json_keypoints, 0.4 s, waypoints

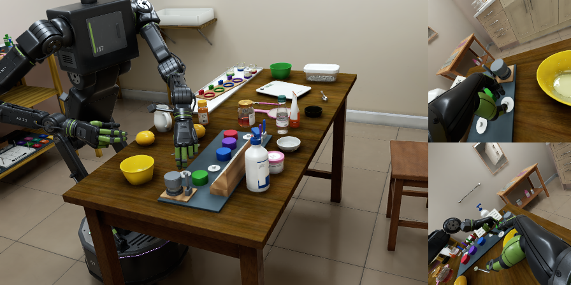R 379 -222 912, 41 88 -26, 90 -43 -1, 83, tips 15 -3 125, 23 95 127, 7 96 126, -10 40 66, -21 39 60. L 578 -140 808, 0 -7 -100, -72 69 -5, 19, tips 15 -30 124, 24 -64 125, 6 -64 126, -10 -40 66, -21 -39 60. Base. Camera 1536 -994 1514, -61 65 -45, 75 65 -9
{"right": {"points": [329.4, -327.0, 942.9, 331.7, -199.9, 912.7, 425.4, -244.1, 911.7], "thumb": [14.9, -2.8, 124.6], "index": [23.3, 95.2, 127.3], "middle": [6.8, 96.3, 125.9], "ring": [-10.0, 40.1, 65.9], "little": [-21.1, 38.8, 59.7]}, "left": {"points": [577.2, -131.3, 927.9, 563.4, -126.6, 807.1, 591.8, -153.6, 809.2], "thumb": [15.3, -29.8, 124.0], "index": [23.9, -64.2, 125.5], "middle": [6.3, -63.8, 125.5], "ring": [-9.9, -40.2, 66.0], "little": [-21.0, -38.7, 59.8]}, "base": [0.0, 0.0, 0.000]}

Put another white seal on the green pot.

{"right": {"points": [329.4, -327.0, 942.9, 331.8, -199.9, 912.6, 425.4, -244.0, 911.8], "thumb": [14.9, -2.9, 124.6], "index": [24.2, 99.7, 125.5], "middle": [6.8, 96.2, 125.9], "ring": [-10.1, 40.1, 65.8], "little": [-20.8, 38.7, 59.7]}, "left": {"points": [577.5, -130.9, 923.5, 563.7, -126.3, 802.8, 592.1, -153.1, 804.9], "thumb": [15.3, -29.9, 124.0], "index": [24.0, -64.6, 125.6], "middle": [6.3, -64.6, 125.5], "ring": [-10.1, -40.3, 65.1], "little": [-20.7, -38.6, 59.9]}, "base": [-0.1, 0.0, 0.000]}
